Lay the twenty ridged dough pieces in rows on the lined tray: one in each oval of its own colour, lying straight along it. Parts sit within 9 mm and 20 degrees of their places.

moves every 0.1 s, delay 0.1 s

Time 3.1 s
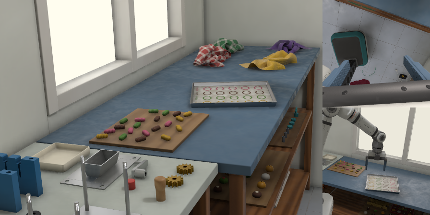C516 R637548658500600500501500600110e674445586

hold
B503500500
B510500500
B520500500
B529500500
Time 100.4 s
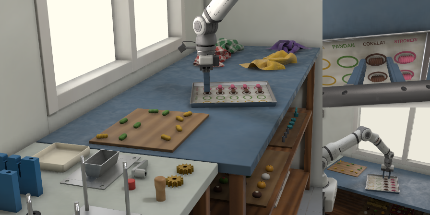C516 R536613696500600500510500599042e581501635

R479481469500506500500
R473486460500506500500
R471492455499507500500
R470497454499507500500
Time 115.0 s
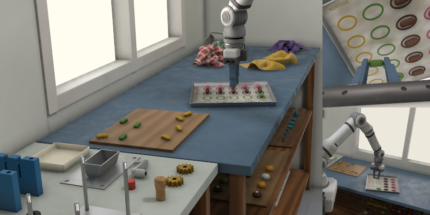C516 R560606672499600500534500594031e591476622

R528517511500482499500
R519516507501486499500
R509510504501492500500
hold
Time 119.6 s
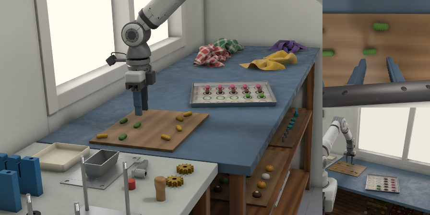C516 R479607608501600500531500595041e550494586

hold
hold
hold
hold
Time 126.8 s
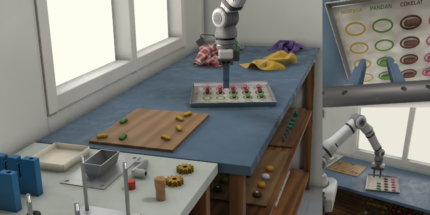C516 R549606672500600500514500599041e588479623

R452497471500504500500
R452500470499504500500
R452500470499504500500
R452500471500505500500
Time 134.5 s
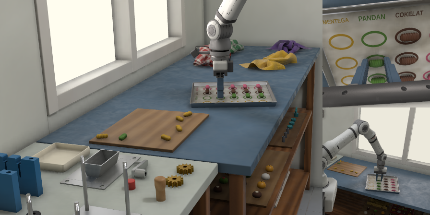C516 R547617679500600500510500599032e583490629

hold
hold
hold
hold
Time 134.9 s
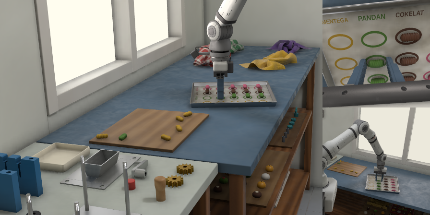C516 R547618679500600500510500599041e583490629

R500488499
R499477498
R492471491500501500500
R483475481
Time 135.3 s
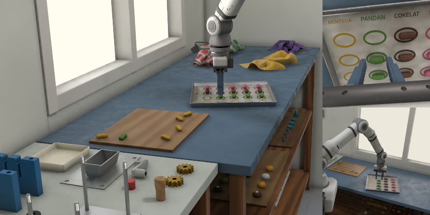C516 R547613679500600500510500599041e584487628

R473481469499502499500
R467486461499503500500
R463492457500503500500
R462497456500503500500
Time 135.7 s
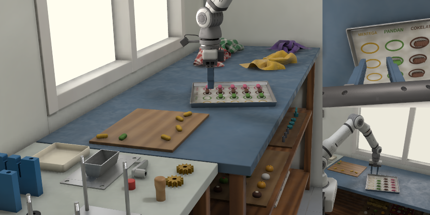C516 R536605665500600500514500599041e581481619

R461499456500503500500
R462500457500503500500
R462500456500503500500
R462500456499503500500
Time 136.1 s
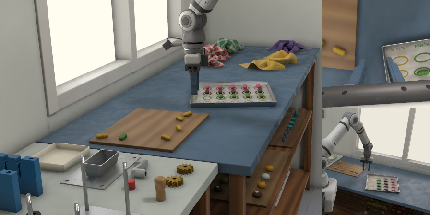C516 R521604647500600501518499598041e573479609

R462500456499503501500
R462500457500503501500
R462500456500503500500
R462500456500503500500
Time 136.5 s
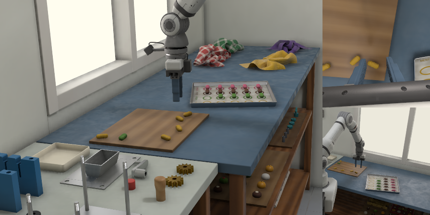C516 R506604629500600501522500598041e565481599

R462500456500503500500
R463500456500503500500
R462500456499503500500
R462500456499503501500
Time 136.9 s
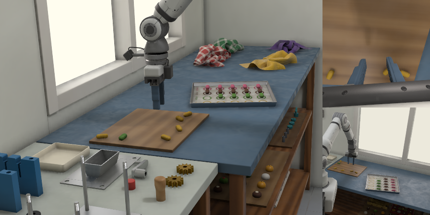C516 R491604611501600501526499596041e558484588

R462501457500503501500
R463503456500503500500
R464505458500503500500
R467507462
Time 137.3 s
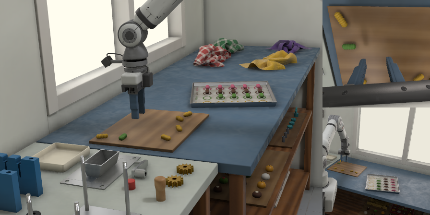C516 R478605595500600500530499595041e550491578

R475508471500502501500
R484508481499502501500
R492505491
hold
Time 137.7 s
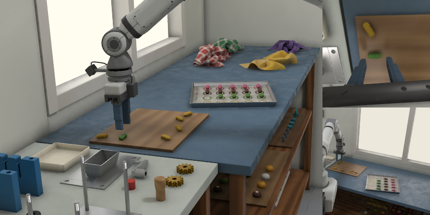C516 R467608582500600500533500594041e545499572

R500499500500500500500
hold
hold
R500508500500502500500
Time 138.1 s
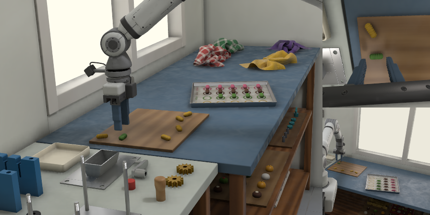C516 R467608582500600500533500594041e545500571

R500516500500504500500
R500519500
R500514500
R501509500
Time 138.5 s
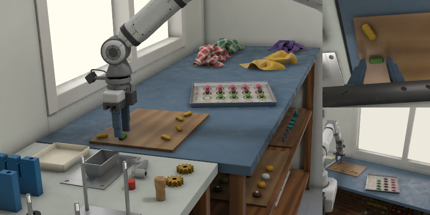C516 R467614582500600500537500593041e543503571

R501506500
R500503500
hold
R500500500500500500497
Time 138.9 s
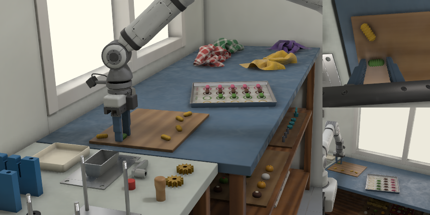C516 R467616582500600500537500593041e543505572

hold
hold
hold
R500499500500500500497
hold
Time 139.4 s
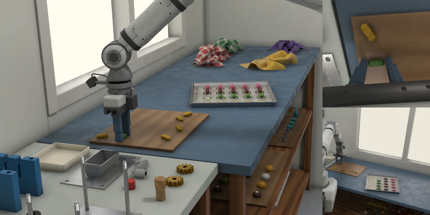C516 R467616582500600500537500593038e543505572

R500499500500500500497
hold
hold
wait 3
R500490500
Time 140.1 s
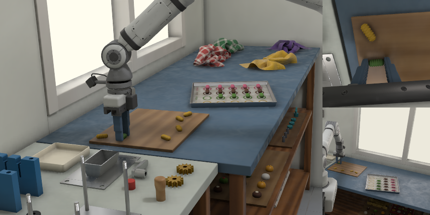C516 R467616582500600500537500593032e543505572

R501479502
R508474511500499500500
R517478522500498500500
R525483535500497500500
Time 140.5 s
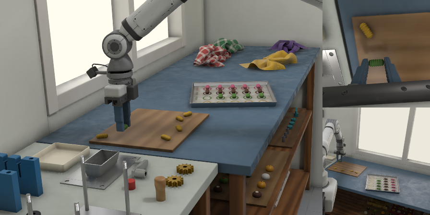C516 R469609584500600500536500593032e545500572

R532487543500496500500
R536493548500496500500
R537497549500496500500
R536499549500497500500
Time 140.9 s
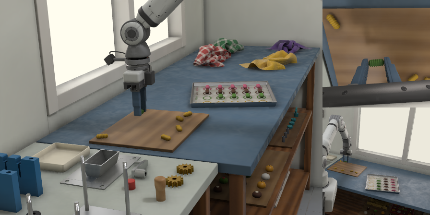C516 R481605602500600500531500595032e551491581

R536499549500497500500
R536499550500496499500
R536500550501496499500
R536500549501496500500
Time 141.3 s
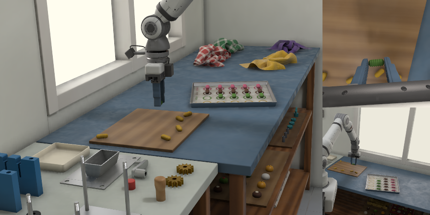C516 R495604622500600499526501597032e558486592

R536500548500496500500
R536499549500496500500
R536500550500497500500
R536500549501497500500
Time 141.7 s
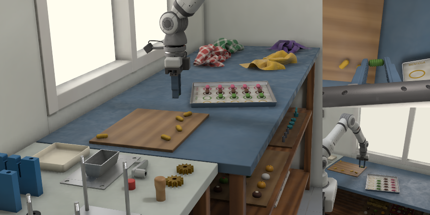C516 R509604643500600500521500598032e565484603

R537500549501496500500
R537503549500496499500
R536506549500496499500
R534511546500497500500
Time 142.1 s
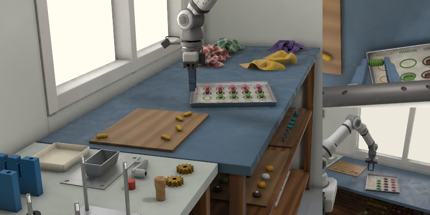C516 R523605663500600500516500599032e573484615

R531514542501497500500
R524516532500497500500
R516515522500497500500
R508510511
